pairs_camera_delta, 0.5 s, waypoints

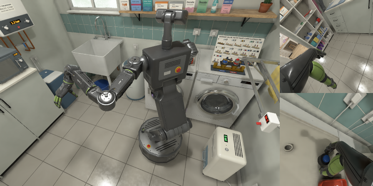R 575 -476 1664, 4 73 69, 67 -53 52, 58, tips 16 10 124, 24 83 125, 6 83 125, -10 40 66, -21 39 59. L -478 48 888, 6 72 69, 80 -45 40, 96, tips 15 12 123, 21 -106 124, 4 -106 125, -13 -107 122, -28 -104 102. Base. Camera 1700, -5 -73 -68

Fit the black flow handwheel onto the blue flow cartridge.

R: position x=+0 y=+2 z=+2 grip=-37 thumb thumb_x=-1 thumb_y=+13 thumb_z=-1 index index_x=+0 index_y=-14 index_z=-1 middle middle_x=+0 middle_y=-14 middle_z=-1 ring ring_x=+0 ring_y=+0 ring_z=+0 little little_x=+0 little_y=+0 little_z=+0 | L: position x=+0 y=+0 z=+0 rotation rx=+0.0 ry=+0.0 rz=+0.0 | base forward=+0 left=+0 turn_left=+0.0
